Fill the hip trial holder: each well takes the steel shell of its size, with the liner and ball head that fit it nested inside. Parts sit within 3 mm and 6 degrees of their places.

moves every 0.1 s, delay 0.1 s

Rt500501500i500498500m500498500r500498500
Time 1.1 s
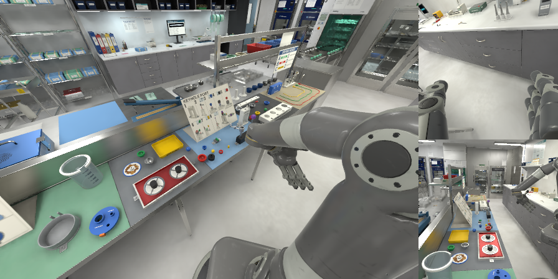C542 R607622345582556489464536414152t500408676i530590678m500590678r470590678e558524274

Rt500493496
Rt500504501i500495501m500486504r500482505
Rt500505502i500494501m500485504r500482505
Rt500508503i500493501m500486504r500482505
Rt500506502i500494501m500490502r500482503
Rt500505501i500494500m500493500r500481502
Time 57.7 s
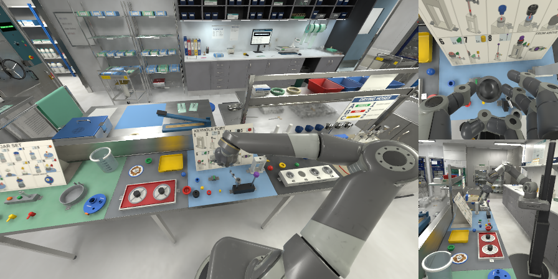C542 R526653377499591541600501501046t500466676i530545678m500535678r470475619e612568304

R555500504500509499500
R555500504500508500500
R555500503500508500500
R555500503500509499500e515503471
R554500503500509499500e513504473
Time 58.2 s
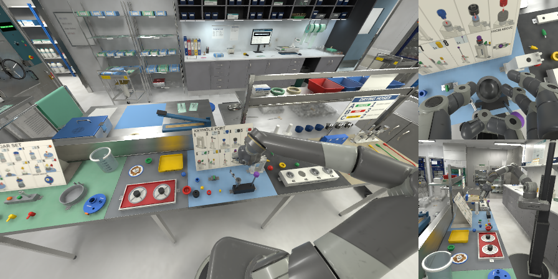C542 R557653379505591540599501485046t500466676i530545678m500535678r470475619e625569285

R554500503500508500500e511504474
R555499503500508500500e509504475
R555499504500508499500e507503478
R554500504500509499500e506504481
R554500504500509499500e506504483
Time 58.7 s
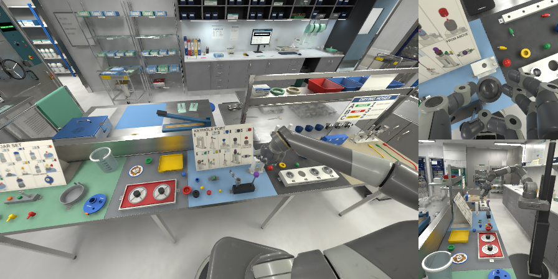C542 R584653380511591539596501471046t500466676i530545678m500535678r470475619e631572271

R555500503500508500500e505504485
R555500503500508500500e504504488
R554504503500509499500e505506491
R553509503500509499500e505509494
R551517502500508499500e506512496
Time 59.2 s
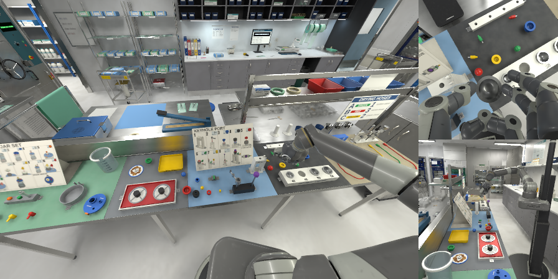C542 R618654382518592536589501455046t500466676i530545678m500535678r470475619e634576264

R549523501500508499500e507515498
R545529500501508499500e508518500
R540535500501508499500e508521502
R535535499500508499500e507521504
R530533499500507500500
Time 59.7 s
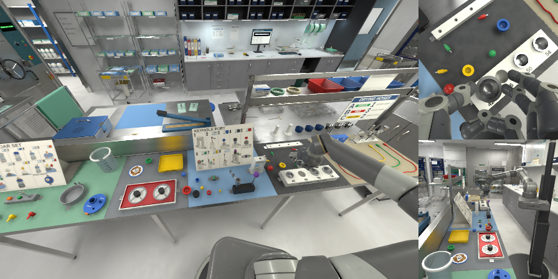C542 R644668382523591533581500442046t500466676i530545678m500535678r470475619e638585263

R523527500501505500500
R517520500501503499500
R508511499
R502503500
hold
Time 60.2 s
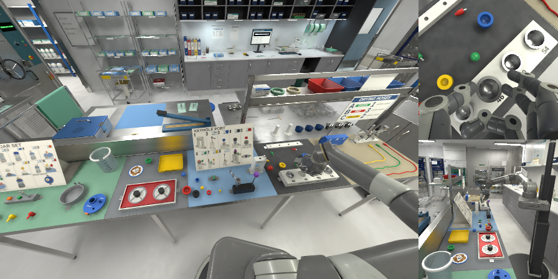C543 R656681382526591531576501435046t500466676i530545678m500535678r470475619e640593264

hold
hold
hold
R500507500
R500515499
R500517499
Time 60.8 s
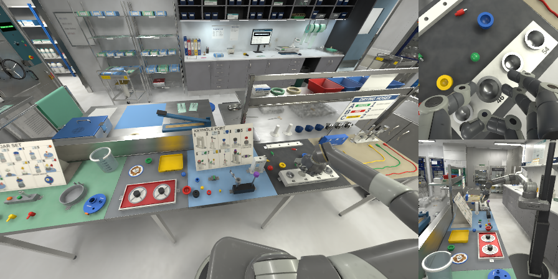C542 R657682382526591531576500435046t500466676i530545678m500535678r470475619e641593265

R499513500
R499510500
R500508500
hold
hold
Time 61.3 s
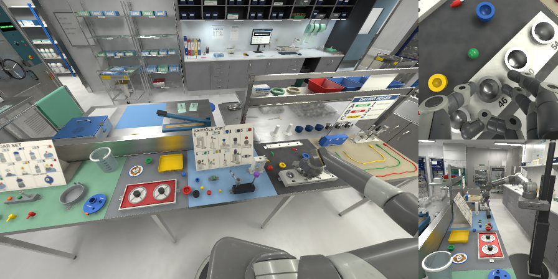C542 R656689382526591531576500436046t500466676i530545678m500535678r470475619e641597266

hold
Rt500488500i500510500m500508500
Rt500479499m500513500
Rt500479499m500513500
Rt500489500m500506500
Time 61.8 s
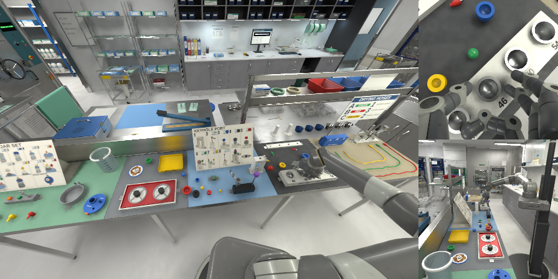C542 R656689382526591531576500435066t500454676i530553678m500543679r470475619e641597266

Rt500502500m500498500
Rt500507501m500496500
Rt500507500m500496500
Rt500505500
hold
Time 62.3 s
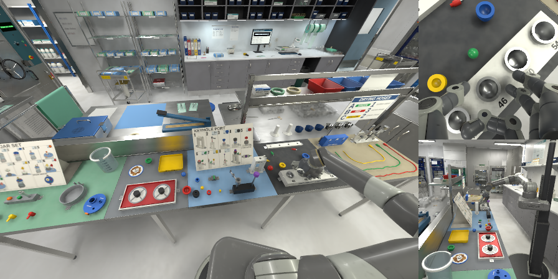C542 R656689382526591531576500435066t500453676i530554678m500543679r470475619e641597266

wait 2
R499489501e499496501
R496478503500499500500e498491500
R491474508499494501500e497489502
R486476513497489501500e496490508
R482484518497486501500
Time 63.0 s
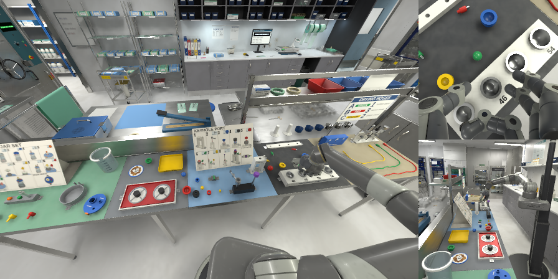C542 R655682384525592532579500438065t500455676i530554678m500543679r470475619e641594266

R479491521497484501500
R477498522497483502500
R477503522497484502500
R477508521497484502500
R479511520497484501500e497513522
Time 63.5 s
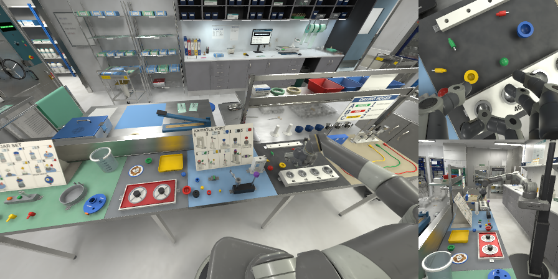C542 R643678395513594532593500464065t500455676i530554678m500543679r470475619e638593276

R483512516498488501500
R487513512499493501500
R493508506
hold
hold
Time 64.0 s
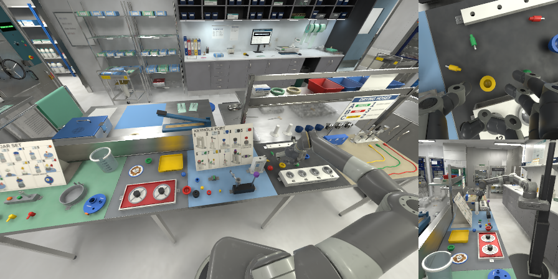C543 R634684402505595530598500482065t500455676i530554678m500543679r470475619e637598285

hold
R500510500
R500520500
R500525500
R500523500
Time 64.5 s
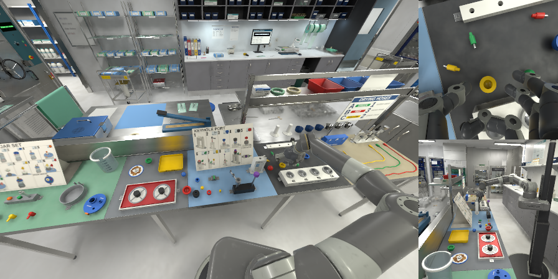C542 R634688402505595530598500482065t500455676i530554678m500543679r470475619e637600285

R499519500e502514501
R500514500
R500508499
hold
hold
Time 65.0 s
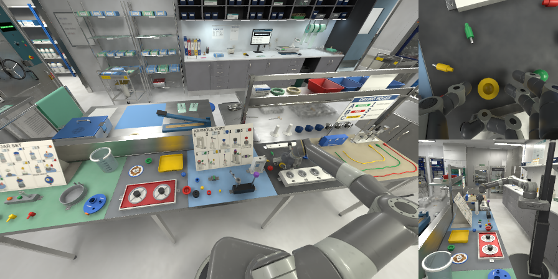C543 R634698402505595530598500482065t500455676i530554678m500543679r470475619e638606286

hold
Rt500512500i500488500m500490500
Rt500516500i500485500m500488500
Ri500486500m500488500
Rt500509500i500493500m500491500
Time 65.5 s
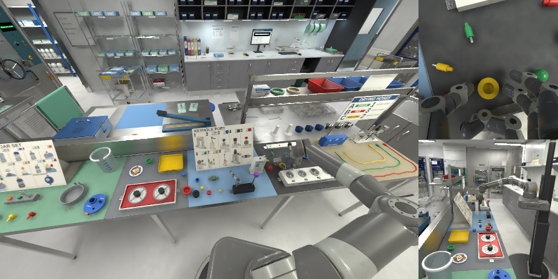C542 R634698402505595530598500482050t500463676i530546678m500536679r470475619e638606286

hold
Rt500504500m500494499
Rt500506499m500491498
Rt500507498m500488496
Rt500508497m500485495
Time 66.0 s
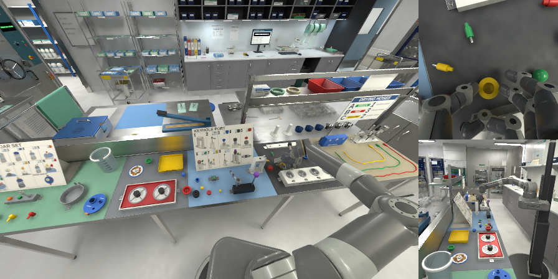C542 R634697402505595530598500482037t500470677i530539678m500530679r470475619e638606286

Rt500509497m500484495
Rt500511496m500484495
hold
R500498500
R500487500
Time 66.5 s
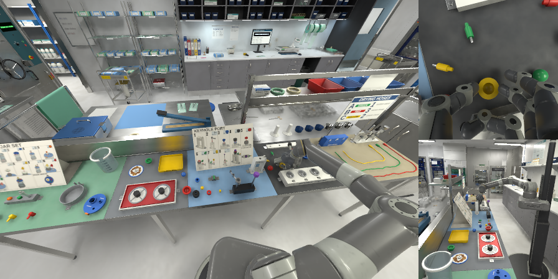C542 R634698402505595530598500482035t500470676i530539678m500529678r470475619e638606286

R500475499500501500500
R500470496500507500500
R499470493500513500500e498481495
R500472489500516500500
R500476484499518500500
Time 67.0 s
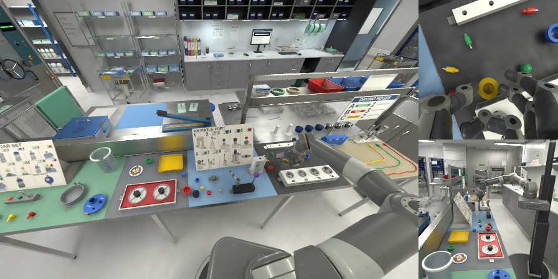C543 R634684400509595530595500469035t500470676i530539678m500529678r470475619e637598284

R501483479499518500500
R501491475500518500500
R502498471500518500500e502490482
R501502471499517500500e502494484
R501507475499514500500
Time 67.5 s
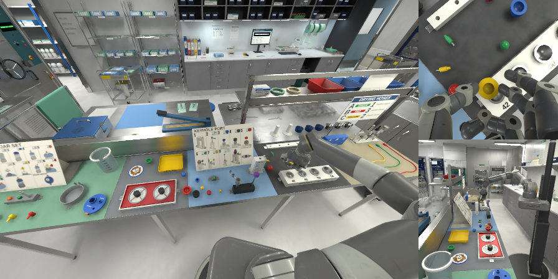C542 R635678387519595525579500438035t500470676i530539678m500529678r470475619e637588276

R501509480499509500500
R500506488500504500500
hold
R500500500499500500500
hold
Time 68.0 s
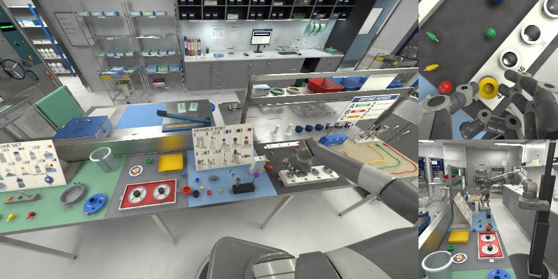C542 R635680379522595522571500430035t500470676i530539678m500529678r470475619e638587271

R500501500
R500507499
R500514499
R500515500
R500513500
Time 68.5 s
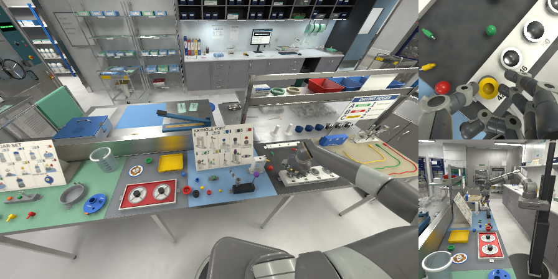C542 R635683379522595521571500430035t500470676i530539678m500529678r470475619e638588272

R500511499
R500508500
R500504500
hold
hold
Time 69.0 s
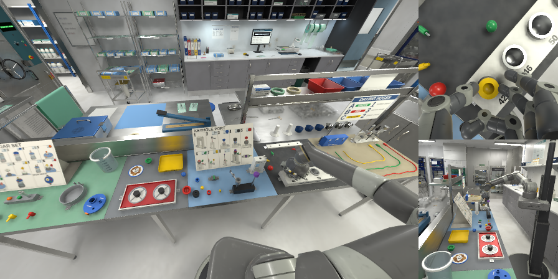C543 R635689379522595521571500430035t500470676i530539678m500529678r470475619e638591272

Rt500486500i500514500m500512500
Rt500480500
Rt500479500i500513500m500513501
Rt500487499m500510500
Rt500498500m500504500
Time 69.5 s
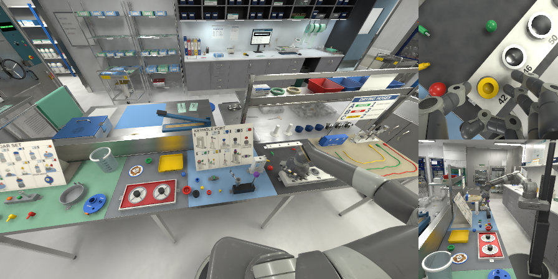C542 R635689379522595521571500430064t500453676i530553679m500541679r470475619e639591272

Rt500503500
Rt500505501m500499500
hold
Rt500502500
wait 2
R500487500e500496496
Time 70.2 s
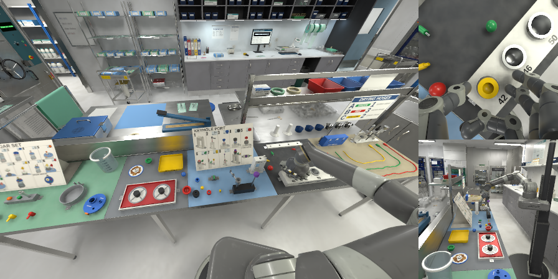C542 R635689379522595521571500430064t500455676i530554678m500543679r470475619e638591272

R500472500
R500459500501498500500
R498452500501495500500
R494448501501493500500e493477488
R487449501501493500500e492479490
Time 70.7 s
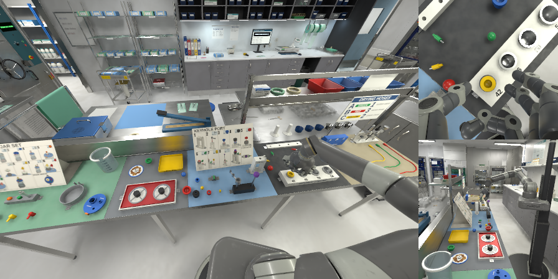C542 R635672379521595523574500432064t500455676i530554678m500543679r470475619e636583268

R474458503501493501500e491480497
R461468505500494501500e491483504
R452481507500494500500e492488511
R448492508501493500500e493492514
R447498508501493500500e494495517
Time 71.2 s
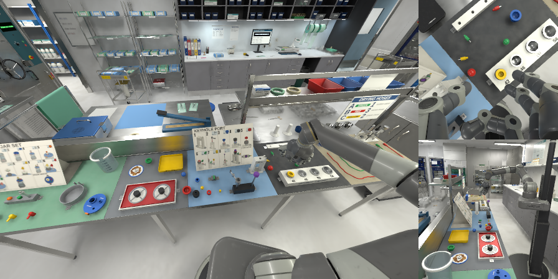C542 R619652381518595527582501442064t500455676i530554678m500543679r470475619e632573268

R447500507501493500500e494497520
R446501507501493500500e493498522
R446500507501493500500e491498524
R446499507501493500500e490498525
R446500507501493501500
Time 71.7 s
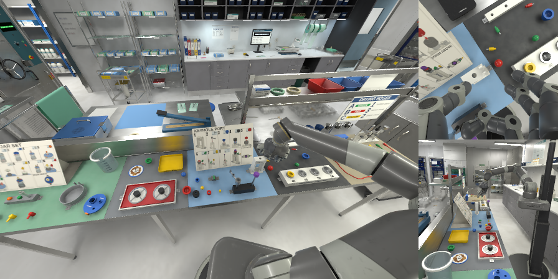C542 R589651385515594531588502453064t500455676i530554678m500543679r470475619e627570279

R447500508501493501500
R447500507501493500500e485499529
R446500507502493500500e483500530
R446500507502493500500e481499531
R447500507501493500500e479499531
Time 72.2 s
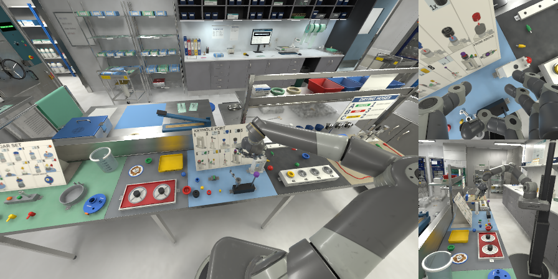C543 R559651390511593535594502465064t500455676i530554678m500543679r470475619e619569295

R447500508501493501500e477501531
R446500507501493501500e475501530
R447500507501493500500e472501530
R447499507502493500500e470502529
R446499507502493500500e469503528
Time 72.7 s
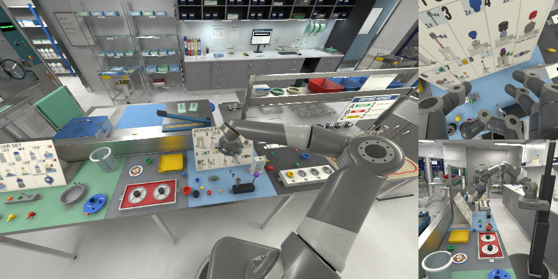C542 R529652394506592538598502478064t500455676i530554678m500543679r470475619e605569313

R447500507501493500500
R447500507501493501500
R446500507502493501500
R447500507502493500500e464507522
R447499507502493500500e463508521
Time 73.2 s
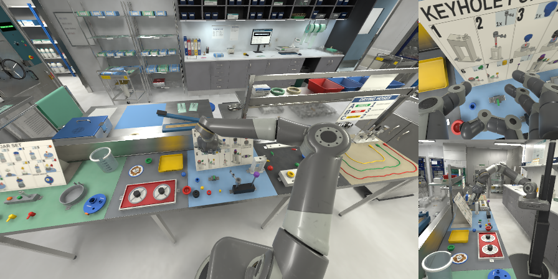C543 R502652398502592540599503489064t500455676i530554678m500543679r470475619e585570327

R447500507501493501500e461507518
R447499507501493501500e460508516
R447500507502493500500e459509514
R446500507502493500500e458509512
R447500507502493500500e458510510
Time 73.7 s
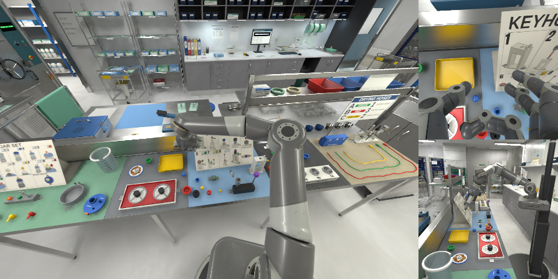C543 R469651402496591542600502504064t500455676i530554678m500543679r470475619e563574338

R447499507502493501500e457512508
R447500507502493501500e458512505
R447501507502493501500e455514504
R447503507502493500500e454516501
R448509507502493500500e454521500
